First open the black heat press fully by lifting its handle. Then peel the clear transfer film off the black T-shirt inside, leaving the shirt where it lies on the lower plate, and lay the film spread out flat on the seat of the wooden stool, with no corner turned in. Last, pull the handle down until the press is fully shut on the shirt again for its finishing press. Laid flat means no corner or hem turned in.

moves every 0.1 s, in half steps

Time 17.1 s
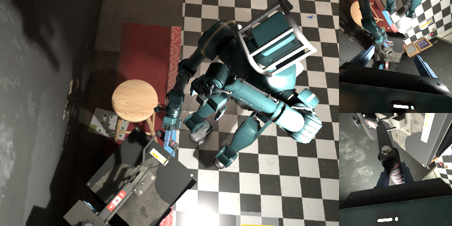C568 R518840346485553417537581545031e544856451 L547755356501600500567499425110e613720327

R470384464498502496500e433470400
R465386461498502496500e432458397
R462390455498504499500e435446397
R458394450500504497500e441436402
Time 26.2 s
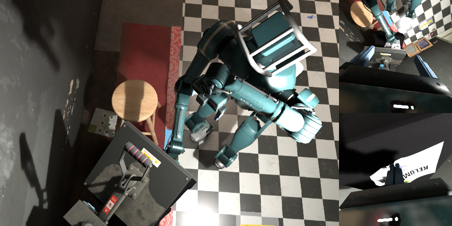C568 R511913331470588465576500434002e540851423 L547755356501600500567499425110e613720327

R500504503497500503500
R500498503
R499492502
R499482502e489498507
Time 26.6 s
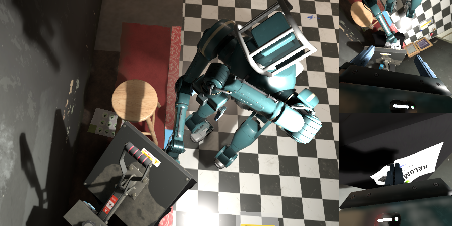C568 R512912332469588464576500435002e541851424 L547755356501600500567499425110e613720327

R499470502
R502464504
R506460508
R511454515
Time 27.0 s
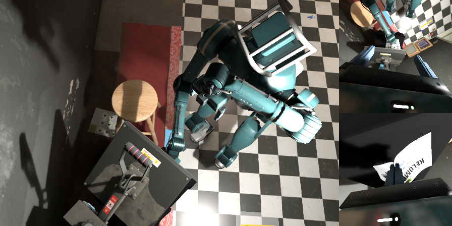C568 R512905332469588463576500435002e539851426 L547755356501600500567499425110e613720327

R516448521
R519444524
R522444526
R526444532
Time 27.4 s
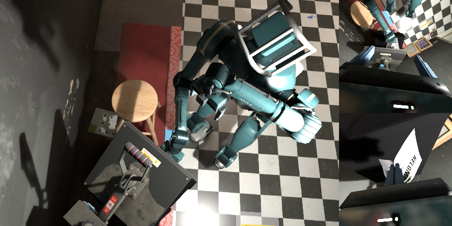C568 R516893337469588463576500435002e538852431 L547755356501600500567499425110e613720327

R529444534
R524456530
R517470520
R509486510500502500500
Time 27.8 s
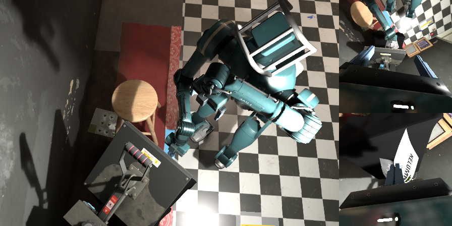C568 R522883343469588463576500435002e539853435 L547755356501600500567499425110e613720327

hold
hold
hold
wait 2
R495500512
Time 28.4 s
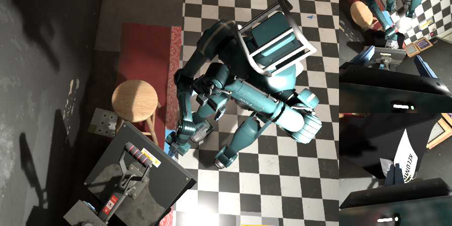C568 R522882344468588463575500434002e539854436 L547755356501600500567499425110e613720327

R488500527500502500500e488498527
R482500547500506500500
R476500563501506498500
R468502582501508498500
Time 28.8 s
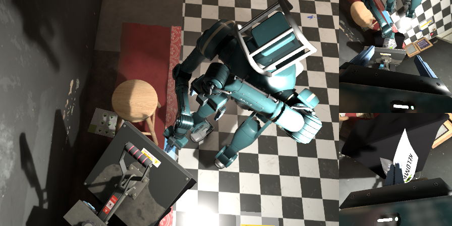C568 R519882353468588465573500432002e537854444 L547755356501600500567499425110e613720327

R462502596501510498500
R461504600501512498500
R460504602501512498500
R460504602501512498500e489470598
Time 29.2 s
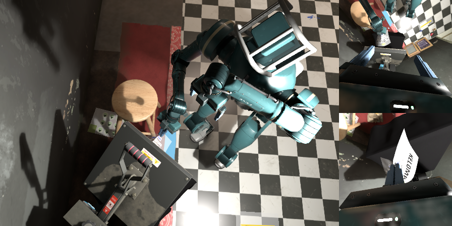C568 R510882375466588468568499426002e536851464 L547755356501600500567499425110e613720327

R458506600501512498500
R457512599501512498500
R457518599501512498500
R456526596503512500500
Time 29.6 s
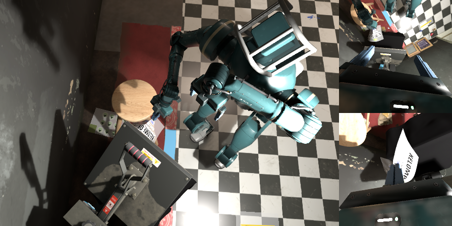C568 R501884396464589471561499421002e535842485 L547755356501600500567499425110e613720327

R453532594503512500500
R452536592501512498500
R452536592501514498500
R456538591503514500500
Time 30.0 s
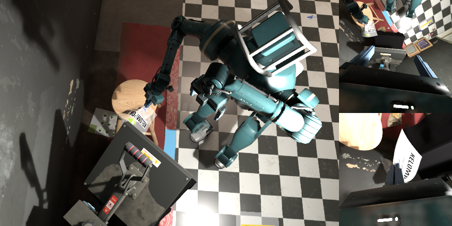C568 R491892416463590476553499415002e536831499 L547755356501600500567499425110e613720327

R461544590503512500500
R470550589501510498500
R479558584501510498500e511472527
R490566580501508498500e519486518
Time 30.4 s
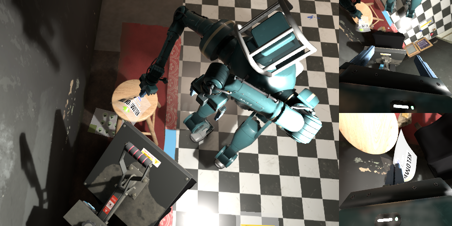C568 R484902435462590479546499411002e538823507 L547755356501600500567499425110e613720327

R498574577501508498500e527500512
R505578575500508500500e529508506
R508576572502506501500e524512502
R507566563503506500500e520514498
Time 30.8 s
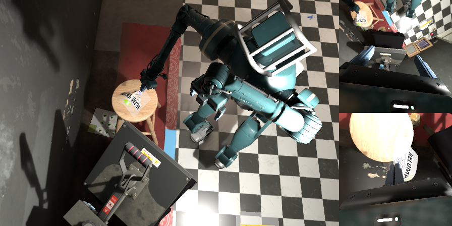C568 R485918451461590482542500409002e544824508 L547755356501600500567499425110e613720327

R505556554e514514496
R502542538500504500500
R501526524
R501512511
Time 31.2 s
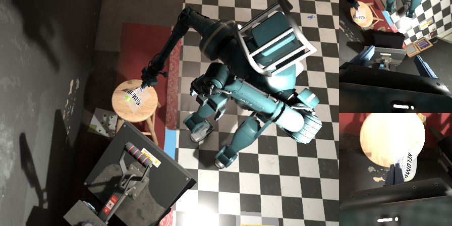C568 R485928460461590483539500408002e546827508 L547755356501600500567499425110e613720327

R502504504
hold
hold
hold
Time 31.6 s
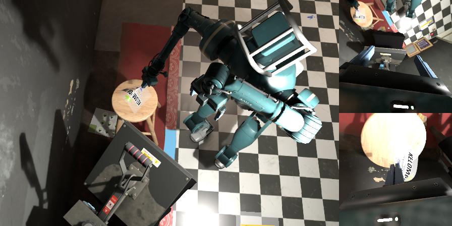C568 R485928461461590483539500408002e546827507 L547755356501600500567499425110e613720327

R499512502
R497526503
R497544503
R498556506500502500500
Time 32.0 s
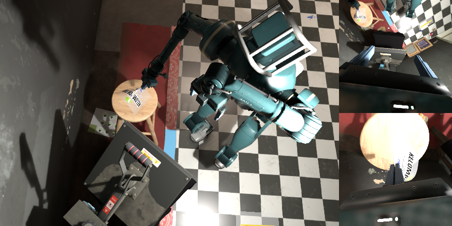C568 R485935462461590483539500408002e546830505 L547755356501600500567499425110e613720327

R499558504
R500552503
R500548500
R500546500
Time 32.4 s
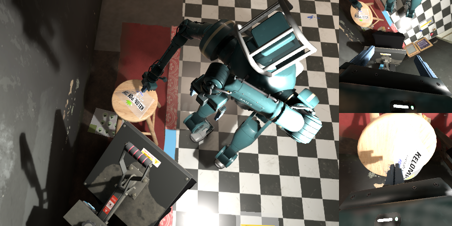C568 R485947462460590484538500408002e545838497 L547755356501600500567499425110e613720327

R501544498
R501544498
R501542498
R500540500
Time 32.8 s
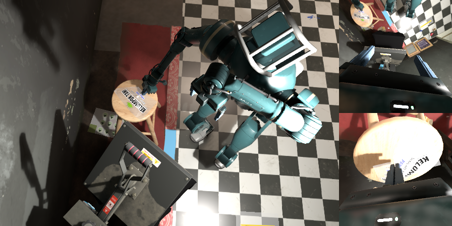C568 R485956463460590484538500407002e543843490 L547755356501600500567499425110e613720327

R501534498500500497500
R500526497
R499518502500500500500
R500512500
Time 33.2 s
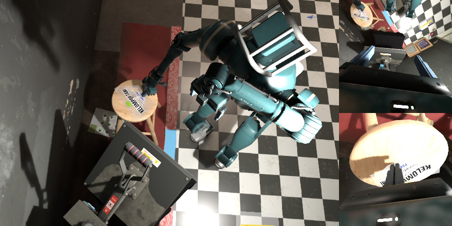C568 R484961463461590483538500407002e539845483 L547755356501600500567499425110e613720327

R503508500
hold
hold
hold
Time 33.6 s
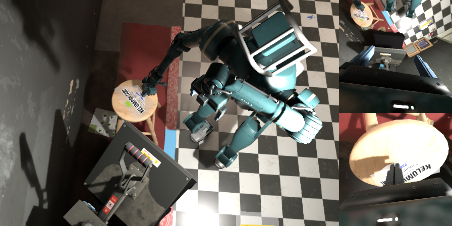C568 R484961463461590483538500407002e539845483 L547755356501600500567499425110e613720327

hold
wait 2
R506506499499500502512
R504504501499500504526
R504502501499500504500
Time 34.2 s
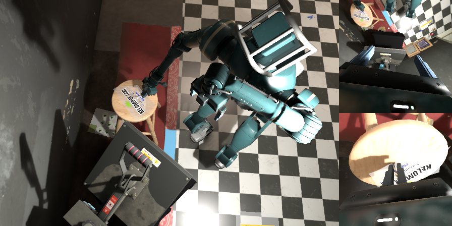C568 R484961462459590483538500408015e541846483 L547755356501600500567499425110e613720327

R503502503498500506527
R502502501498500506500
R503502503498500506522
R503504503498500506500
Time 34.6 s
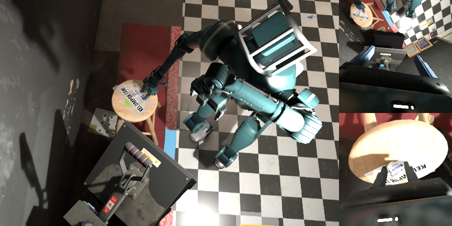C568 R484960462455587481538500408050e544847483 L547755356501600500567499425110e613720327

R503502503498500506500
R504494501
R502482501
R500458497
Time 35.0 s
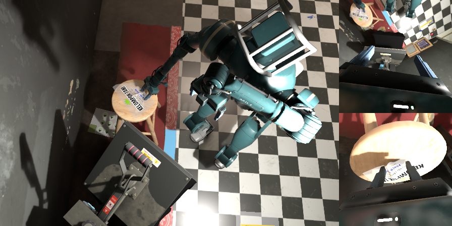C568 R485959462453586480538500408055e547847485 L547755356501600500567499425110e613720327

R499438492500496503504
R499422476502488507500
R498408459504482511500
R499398442504476514500
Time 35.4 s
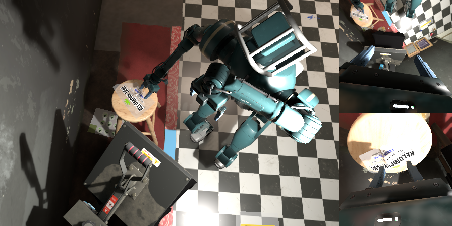C568 R485943457451584477546503411059e557843495 L547755356501600500567499425110e613720327

R501394430504470517504
R500392422504466517500
R503392419504466517500
R503390419504466517500
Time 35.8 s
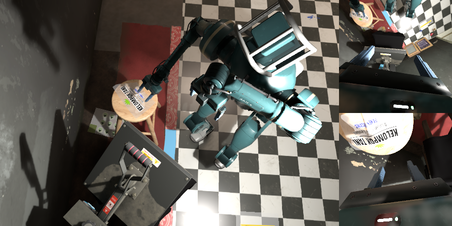C568 R486920440448579468564512424063e560837502 L547755356501600500567499425110e613720327

R503390419504466517504
R504392417504466517500
R505394419504466517500
R504392417503466518500e437466510
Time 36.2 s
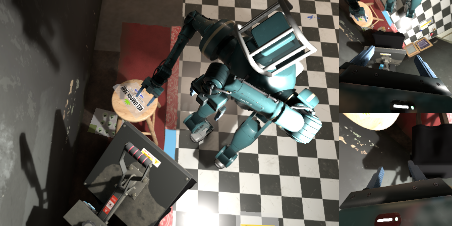C568 R487896423448574458579523444067e552831506 L547755356501600500567499425110e613720327

R505392419503466515503e428466502
R505392419503466515500e426468495
R507392420504466517500e423470486
R508392421504466517500
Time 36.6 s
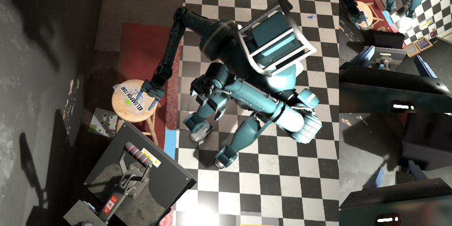C568 R488873405451570447587535466070e536824505 L547755356501600500567499425110e613720327

R510392422503466515500
R510388425503466515500
R512386429504464517500
R514386431504464517500
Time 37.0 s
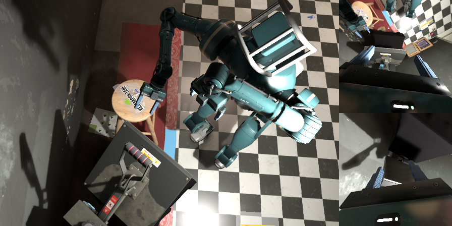C568 R490849389458566438588546490070e520817498 L547755356501600500567499425110e613720327

R515386429504466517500e442500436
R515386429503466515500e445508423
R516384430503466515500e445504413
R515384432504466517500e443494403
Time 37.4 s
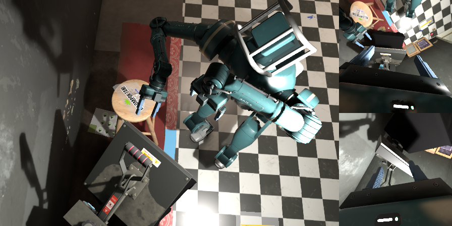C568 R493825374467564431582556514070e507818482 L547755356501600500567499425110e613720327

R515384432503464518500e446482393
R515384432503464518500
R514386431504466517500
R509392427503470515500
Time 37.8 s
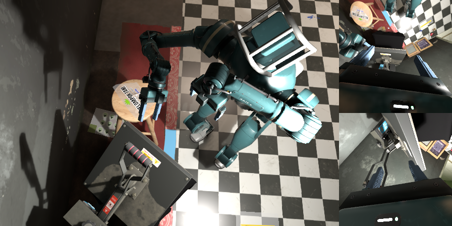C568 R496800360478564426568564536070e496811458 L547755356501600500567499425110e613720327

R502398423501472514500
R491408414503476513500
R483416408504478511500
R479428410502482510500
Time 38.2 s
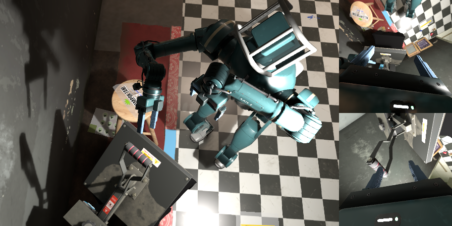C568 R494780341487564425553569550070e492798434 L547755356501600500567499425110e613720327

R478440420499488507500
R482456438498492506500
R486472460499494504500
R490488481
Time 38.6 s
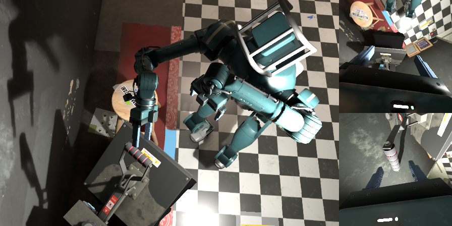C568 R491770328491565424546570554070e494788421 L547755356501600500567499425110e613720327

R495496493
hold
hold
R498510490500500500493
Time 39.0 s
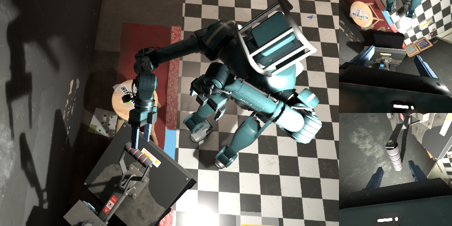C568 R490770327491564424546571554070e495787421 L547755356501600500567499425110e613720327

R494520479500500500487
R493532465
R492536457500500500495
R492538457
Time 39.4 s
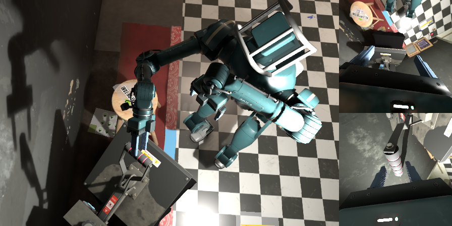C568 R489776320491564424546571554052e496790417 L547755356501600500567499425110e613720327

R494534461
R494526469
R498516480
R499508492
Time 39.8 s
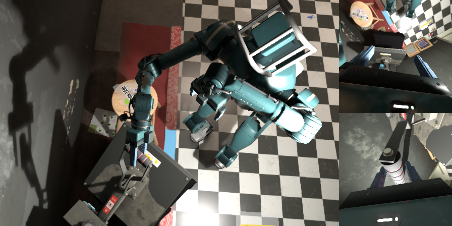C568 R488781313491564424546571554052e498791414 L547755356501600500567499425110e613720327

hold
hold
R500500500500502500460
R500500500500502500460
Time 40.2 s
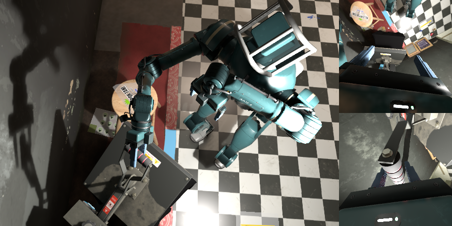C568 R488782313490564424546571554045e498792414 L547755356501600500567499425110e613720327

R500500500500500500460
R500500500500500500460
hold
hold
R500498500
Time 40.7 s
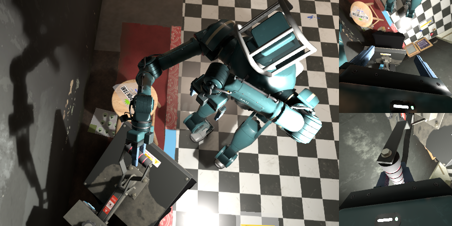C568 R488782313491564424546570554031e498792414 L547755356501600500567499425110e613720327

R509510510497500500500
R522524526496500502500
R540546546495500503500
R549564559496500502500
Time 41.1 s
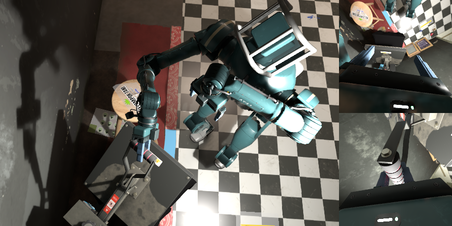C568 R493788319488560421543575551031e497798420 L547755356501600500567499425110e613720327

R554576563497500500500
R551582561497500500500
R549588557496500499500
R548592555497500497500
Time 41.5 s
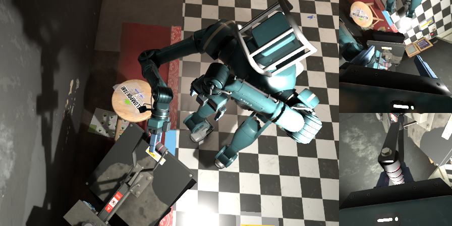C568 R504804331485556419539579547031e497812434 L547755356501600500567499425110e613720327

R543596549496500499500
R538598545496500499500
R536606541497500497500
R532608537497500497500
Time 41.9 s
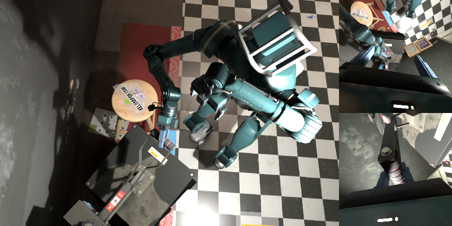C568 R512823340483551416536583543031e502824450 L547755357501600500567499425110e613720327

R530612533500500497500
R525612529498502499500
R522614524496500499500
R520616519496500499500
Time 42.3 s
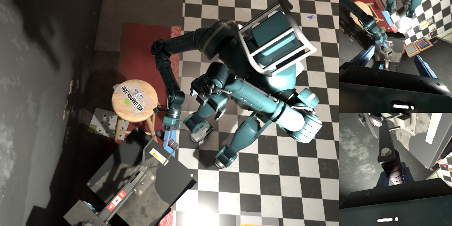C568 R517844346482547414532586540031e511833463 L547755357501600500567499425110e613720327

R516616516496502499500
R512616510496502499500
R511618506497500497500
R506616502496500499500
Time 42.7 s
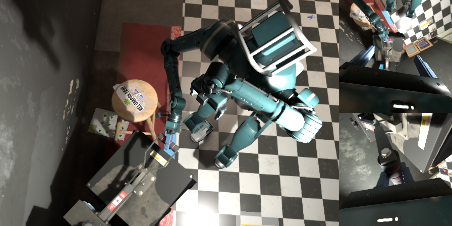C568 R519866348480541411528589535031e522841470 L547755357501600499567499425110e613720327

R504612498497500497500
R503608497498502496500
R502598494501502496500
R501590493502500494500
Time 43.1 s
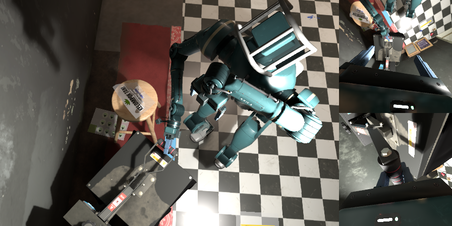C568 R518886347478539411526590533031e533848470 L547755356501600500567499425110e613720327

R501556493498500496500
R505520497497500497500
R507498498
hold
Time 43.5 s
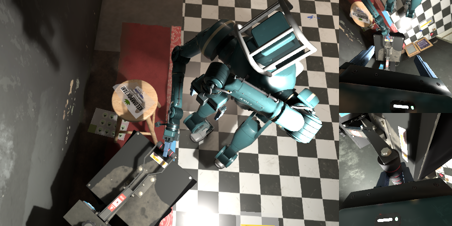C568 R518892347478540411527590534031e536851467 L547755357501600500567499425110e613720327

hold
hold
R507498498497500497527
hold
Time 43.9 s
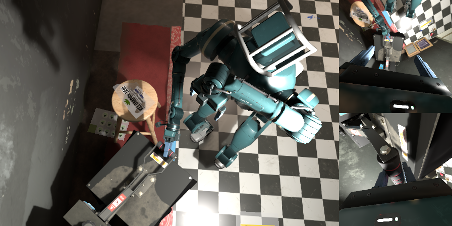C568 R518891347479539410527590533042e537851467 L547755356501600500567499425110e613720327

hold
hold
hold
hold
R501498506
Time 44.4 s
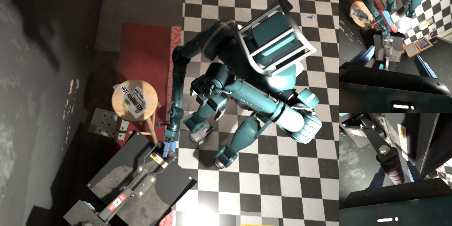C568 R519891347479539410528590532058e537851467 L547755356501600500567499425110e613720327

R503494515
R504486532499500502506
R509476552
R510464566500500500517
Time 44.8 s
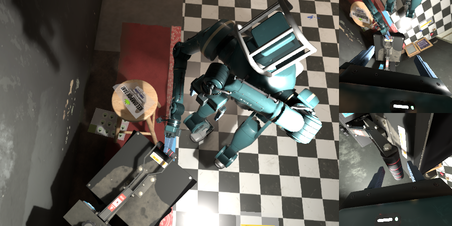C568 R520888353479538410527591532064e538849475 L547755356501600500567499425110e613720327

R507452576
R504444579500500500507
R501438577
R499442567
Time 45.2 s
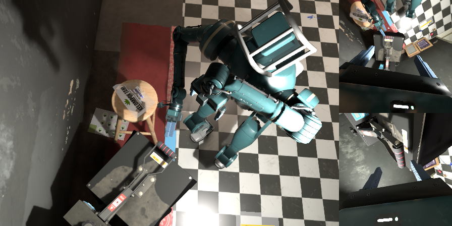C568 R521876370479539410527591532080e537838492 L547755356501600500567499425110e613720327

R499458548
R498476527
R499490510
R499498502
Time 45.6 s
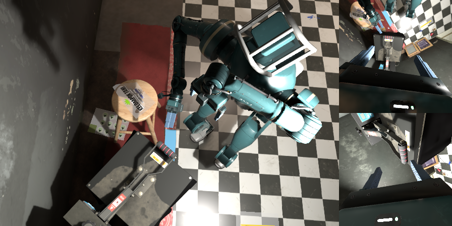C568 R521870377479539410528591532080e536832499 L547755356501600500567499425110e613720327

hold
hold
hold
R500500500
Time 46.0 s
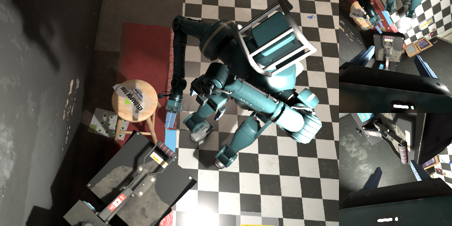C568 R521870377479538410527591532080e536832499 L547755356501600500567499425110e613720327

hold
hold
hold
hold
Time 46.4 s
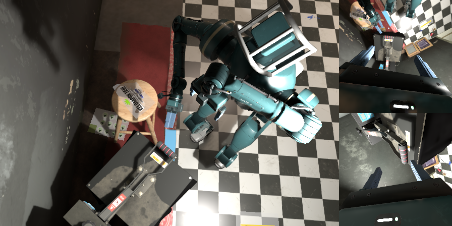C568 R521870377479538410527591532080e536832499 L547755356501600500567499425110e613720327

done
